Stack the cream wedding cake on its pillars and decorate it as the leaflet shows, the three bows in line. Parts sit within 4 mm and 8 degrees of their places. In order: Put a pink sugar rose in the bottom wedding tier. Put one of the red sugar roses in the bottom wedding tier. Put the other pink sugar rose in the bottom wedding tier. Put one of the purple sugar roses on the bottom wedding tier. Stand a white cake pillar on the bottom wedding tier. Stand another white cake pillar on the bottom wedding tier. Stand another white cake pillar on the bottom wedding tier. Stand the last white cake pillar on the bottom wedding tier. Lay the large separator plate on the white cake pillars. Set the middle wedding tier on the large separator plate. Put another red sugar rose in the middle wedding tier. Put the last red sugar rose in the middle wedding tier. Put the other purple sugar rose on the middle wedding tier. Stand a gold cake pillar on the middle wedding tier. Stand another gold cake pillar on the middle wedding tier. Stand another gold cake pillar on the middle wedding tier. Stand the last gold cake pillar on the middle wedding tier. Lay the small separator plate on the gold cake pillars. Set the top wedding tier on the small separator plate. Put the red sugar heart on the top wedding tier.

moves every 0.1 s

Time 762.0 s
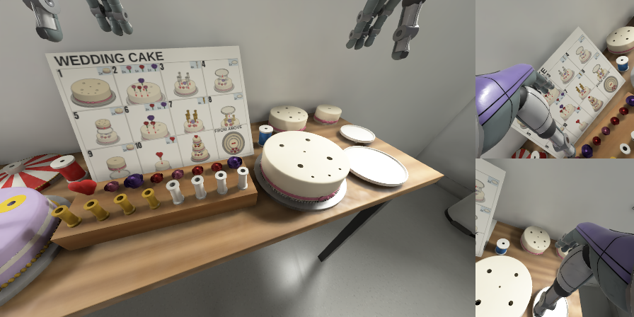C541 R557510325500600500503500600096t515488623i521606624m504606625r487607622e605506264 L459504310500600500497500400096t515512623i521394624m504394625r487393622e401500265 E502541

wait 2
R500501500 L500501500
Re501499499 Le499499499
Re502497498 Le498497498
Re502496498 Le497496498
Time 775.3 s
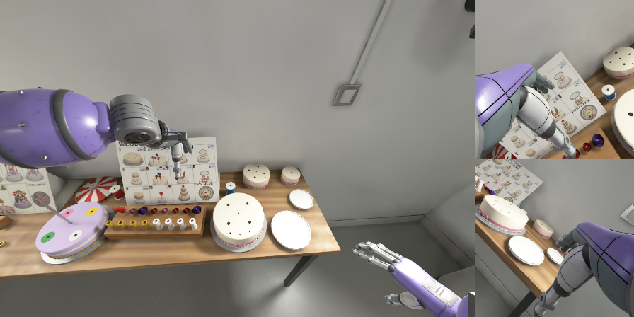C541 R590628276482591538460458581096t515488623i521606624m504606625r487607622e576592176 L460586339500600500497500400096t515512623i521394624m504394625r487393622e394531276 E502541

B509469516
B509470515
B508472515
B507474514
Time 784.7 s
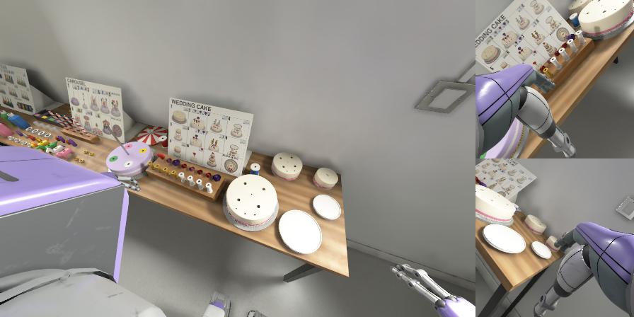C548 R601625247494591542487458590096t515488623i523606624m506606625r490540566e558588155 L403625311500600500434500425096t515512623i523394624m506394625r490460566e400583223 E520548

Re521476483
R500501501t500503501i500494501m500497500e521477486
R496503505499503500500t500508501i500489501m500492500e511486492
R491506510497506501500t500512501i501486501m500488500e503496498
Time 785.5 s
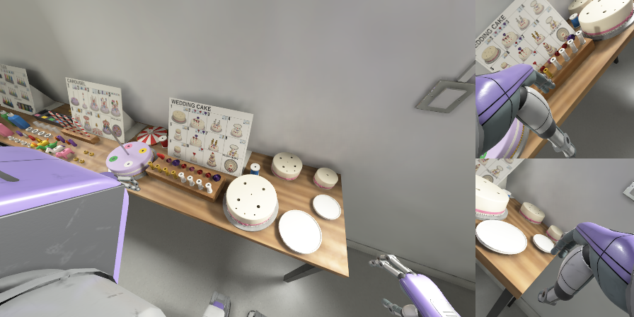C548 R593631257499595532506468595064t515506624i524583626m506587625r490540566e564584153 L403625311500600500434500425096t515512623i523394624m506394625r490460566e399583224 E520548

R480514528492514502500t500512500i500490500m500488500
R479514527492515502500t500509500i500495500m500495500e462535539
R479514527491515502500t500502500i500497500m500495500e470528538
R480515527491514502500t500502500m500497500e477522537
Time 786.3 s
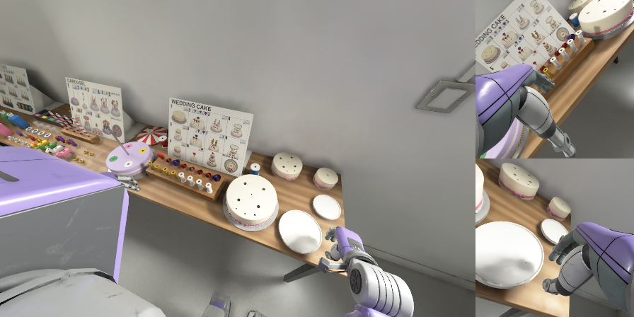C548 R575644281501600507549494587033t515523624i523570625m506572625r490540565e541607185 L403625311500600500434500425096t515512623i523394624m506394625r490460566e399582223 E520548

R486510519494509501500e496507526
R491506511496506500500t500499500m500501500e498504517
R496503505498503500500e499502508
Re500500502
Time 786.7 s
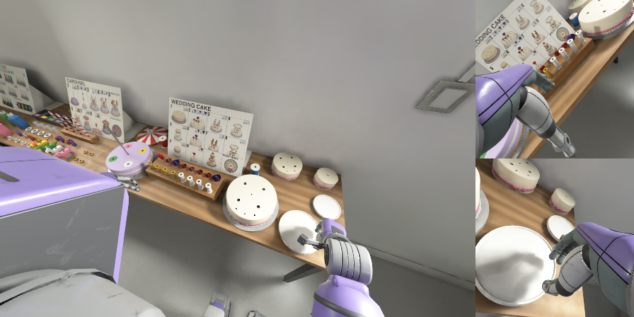C548 R570647286500600500558500582038t515520624i524573625m506573625r490540566e539609194 L403625310500600500434500425096t515512623i523394624m506394625r490460566e399582223 E520548

R500500500
hold
hold
hold
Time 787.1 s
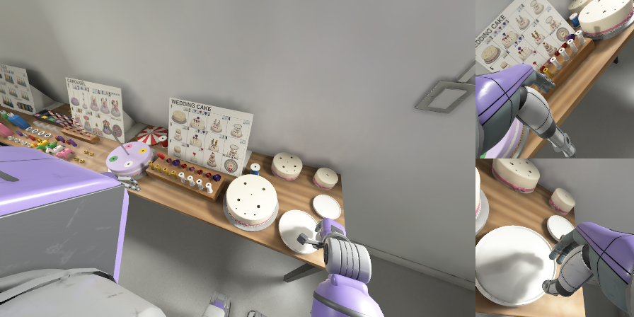C548 R570647286500600500557500582038t515520624i524573625m506573625r490540566e539609194 L403625311500600500434500425096t515512623i523394624m506394625r490460566e399583223 E520548

R500507500e508500496
R500515499e516500493
R500518499e519500493
R501516499e520499494
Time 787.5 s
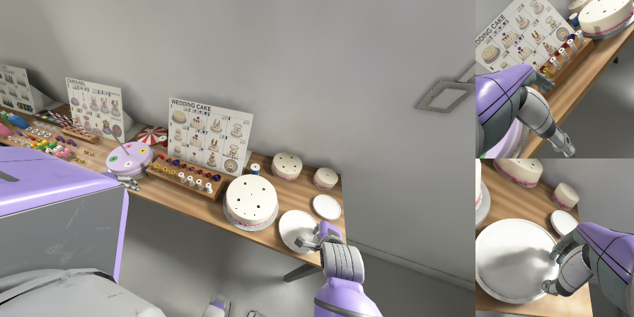C548 R570653286500600500557500582038t515520624i524573625m506573625r490540566e545609192 L403625311500600500434500425096t515512623i523394624m506394625r490460566e399582223 E520548

R506508496e523498492
R510502490e524496488
R512502487e519495486
R511502489e511496489
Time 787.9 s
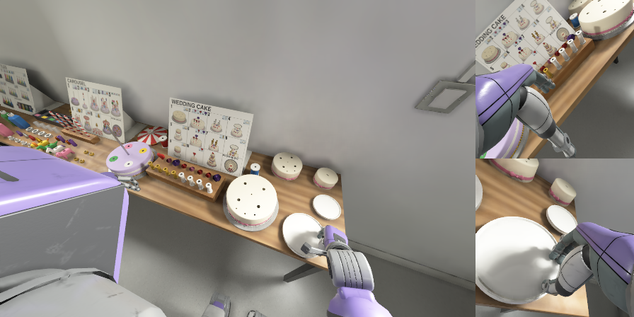C548 R574654283500600500557500582038t516521624i524573625m506573625r490540566e554608188 L403625311500600500434500425096t515512623i523394624m506394625r490460566e399583224 E520548

R506501494t498500500e505498494
R501499498
R498492501500501500500
R497486503
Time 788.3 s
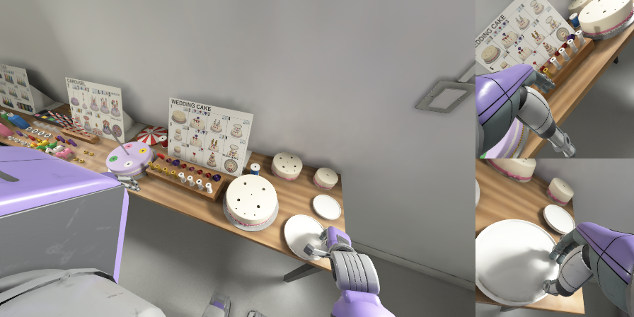C548 R574652282500600500558500581038t515521624i524573625m506573625r490540566e555607186 L403625311500600500434500425096t515512623i523394624m506394625r490460566e399583223 E520548

R499490502500500500500
hold
Rt501500500
hold
R500499500500499500500 L501500501t500497501i500506501m500503500
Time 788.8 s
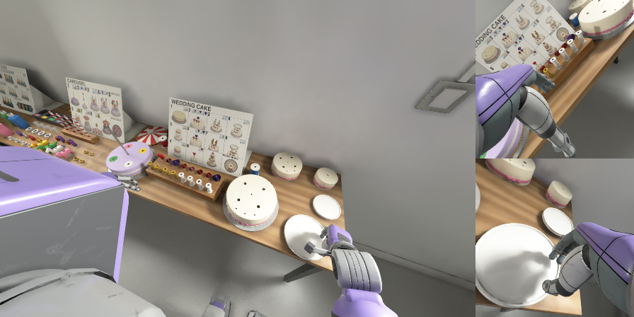C548 R574650282500600500558500582038t515521624i524573625m506573625r490540566e555608187 L403625311500600500434500425096t515512623i523394624m506394625r490460566e399583223 E520548

R500496500500496500500 L506501507t500492501i500511501m500508500
R500493500501493500500 L513502514t500488501i501514501m500512500
R500491499502489500500 L521503523t500489500i501512500m500512500
R501489498502486500500 L529504530t500488500i500511500m500512500
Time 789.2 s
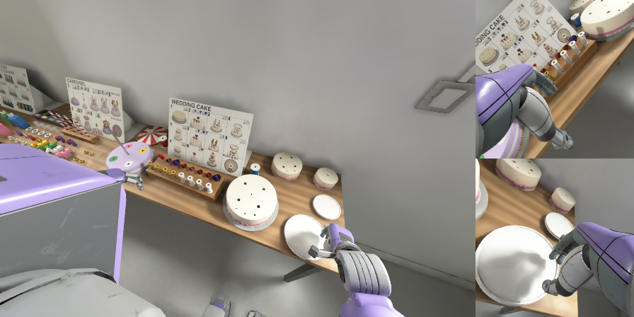C548 R574647282500600502549499587038t515521624i524573625m506573625r490540566e560606185 L408626317500600500434500425077t515500624i524410626m506406625r490460566e399584228 E520548

R502489498501485501500 L533504534t500488500i500511500m500512500
R503491498501486501500 L534504536500500500500t500486500i500511500m500512500
R504493497502487500500 L533504536t500488500i500511500m500512500
R504494495502487500500 L533504535t500490500i500505500m500511500
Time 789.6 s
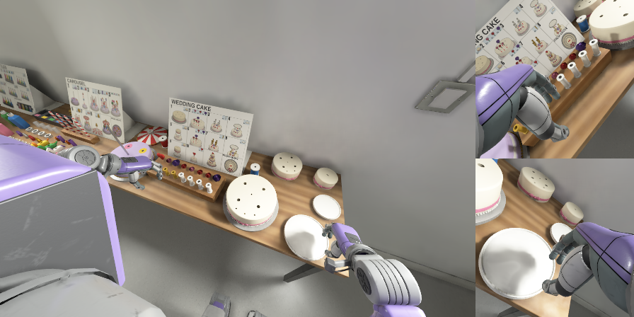C548 R575643281500600504529497596038t515521624i524573625m506573625r490540566e572602181 L423628332500600499434499425047t515485624i524424626m506421625r490460566e399586243 E520548

R504495494501487501500 L534504535t500498500i500504500m500505500
R506496494501487501500 L534504536t500498500m500503500e515508538
R508497493502486500500 L534504536i500502500e519509538
R509498491502484500500 L534505535t500493499i499505499m500504499r500500499
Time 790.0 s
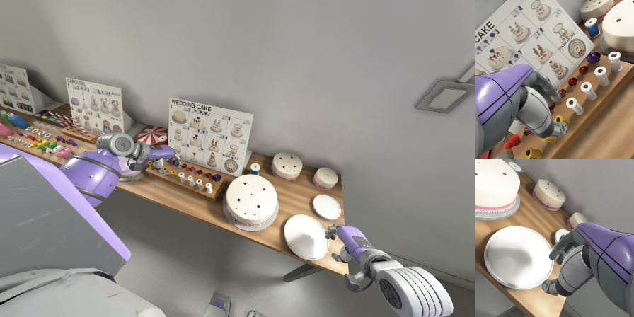C548 R578641278499600506508494599038t515521624i524573625m506573625r490540566e584594177 L437630348500600499434499425038t515481624i524428626m506428625r490460566e405589260 E520548

R510498489502483501500 L531508532t500499500i500501500m500501500r501500500
R511498488502482501500 L527512529t500499500i500499500r500500501
R511500488502482501500 L517515517r500500501
R512500488502481500500 L508516508m500499500
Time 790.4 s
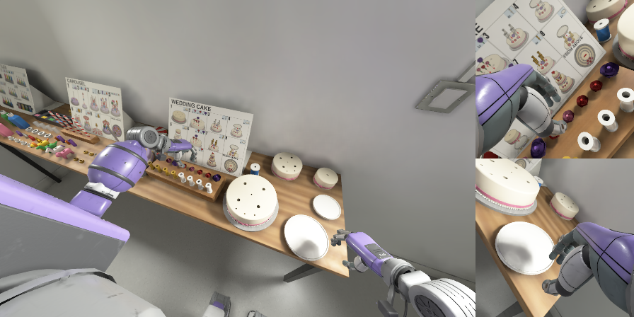C548 R582641273496600508481491598038t515521624i524573625m506573625r490540566e601579174 L448634360500600499434499425034t515478624i524429625m506429625r490460566e414591272 E520548

R511500488502481500500 L502509502
R511500488502481501500
R512501489502482501500 L500501500
R513503489501482500500e513479510 L500501500
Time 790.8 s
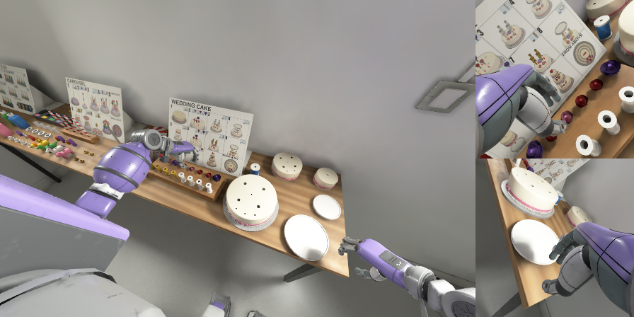C548 R587641268493599510454488588038t515521624i524573625m506573625r490540566e615559181 L449637360500600500434500425035t515478624i524428625m506428625r490460566e415592272 E520548

R511504490501482500500
R509504490503483501500
R510507489506493503500
R512509488509505504500
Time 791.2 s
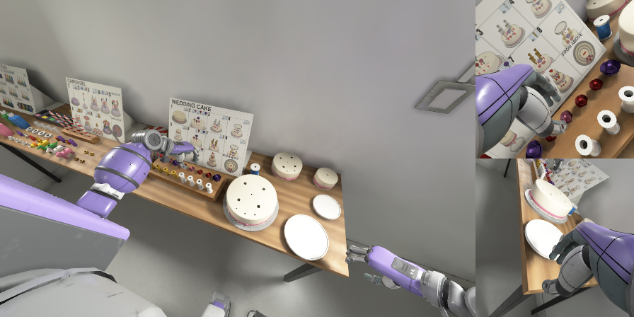C548 R592643264490599513438483577038t515521624i524573625m506573625r490540566e614561179 L449637360500600500434500425035t515478624i524428625m506428625r490460566e415592272 E520548

R513512486510512505500
R513514487511514505500
R513517488511515504500
R513518489510515504500
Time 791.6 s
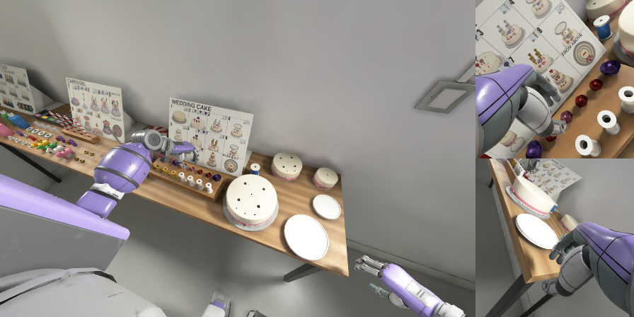C548 R598649260487594531456466583038t515521624i524573625m506573625r490540566e599573167 L449637361500600500434500425035t515478624i524428625m506428625r490460566e415592273 E520548

R512519489510514505500
R512519490511514505500
R511518490511514504500
R510518491510514504500
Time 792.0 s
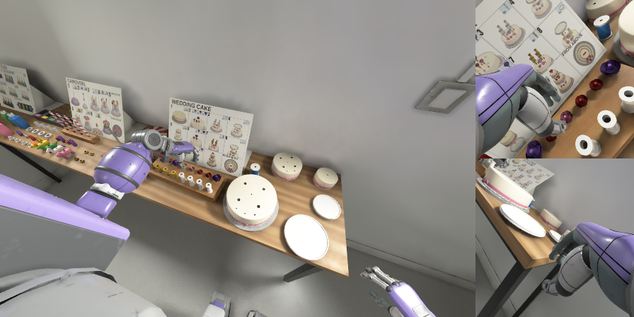C548 R604657255489586549477450583038t515521624i524573625m506573625r490540566e581587164 L449637361500600500434500425035t515478624i524428625m506428625r490460566e415592273 E520548

R507514493507511503500
R505509495504507502500
R503505498502503501500
hold
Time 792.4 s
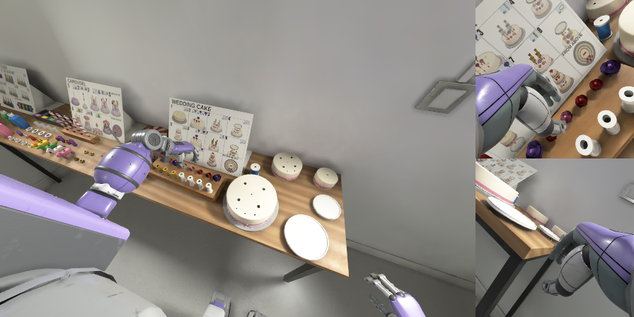C548 R606661253492582557489443581038t515521624i524573625m506573625r490540566e574593166 L449637361500600500434500425035t515478624i524428625m506428625r490460566e415592273 E520548

hold
hold
L500509500
L500518500
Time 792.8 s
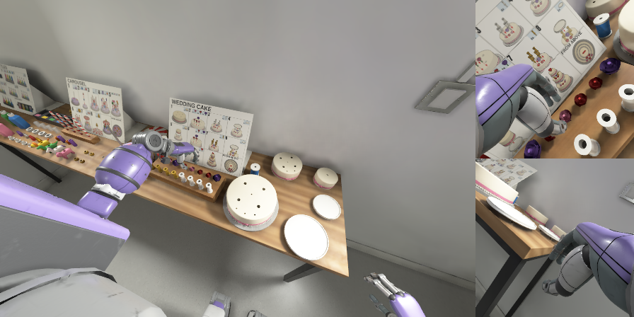C548 R606661254492582557489443581038t515521624i524573625m506573625r490540566e574593166 L449640361500600500433500425035t515478624i524428625m506428625r490460566e416592273 E520548

L500521500
L500519500
L501511500
hold
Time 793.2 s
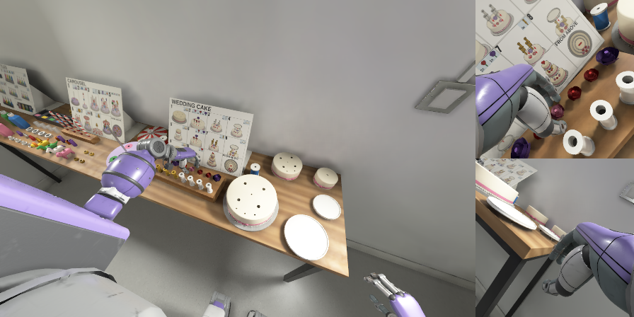C548 R606661253492582557489443581038t515521624i524573625m506573625r490540566e574593166 L449646361500600500434500425035t515478624i524428625m506428625r490460566e418594272 E520548

L500500500
hold
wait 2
Re493505502
R499499500e489507503 Lt500498500i500503500m500503500
